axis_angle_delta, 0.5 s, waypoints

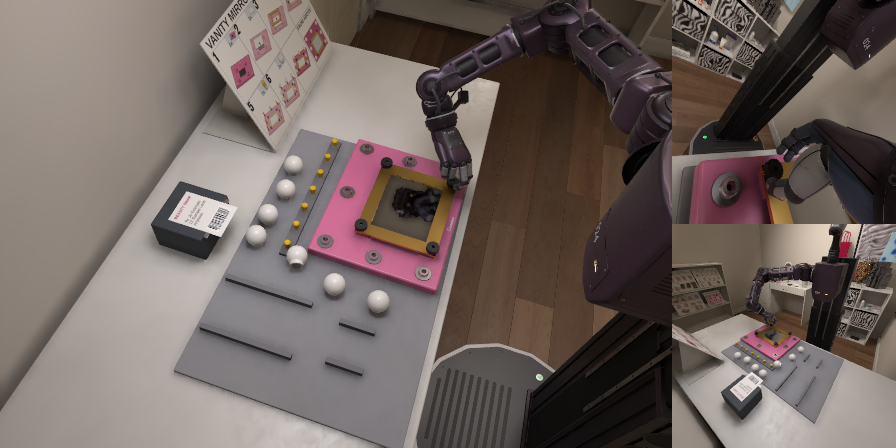R 336 -274 73, -10 10 -99, -69 71 14, 30, tips 13 19 104, 20 62 105, 5 61 105, -9 34 55, -18 33 50. Base. Camera 374 517 943, 15 -55 -82, -95 -32 4

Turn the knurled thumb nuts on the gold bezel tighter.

position: 0.0 -0.1 -0.9; rotation: -0.47 -0.87 -0.12 0.1; gripper: 3.3; thumb: 0.0 -0.3 0.0; index: 0.0 0.1 0.0; middle: 0.0 0.1 0.0; little: 0.1 0.0 -0.1
base: 0.0 0.0 0.0
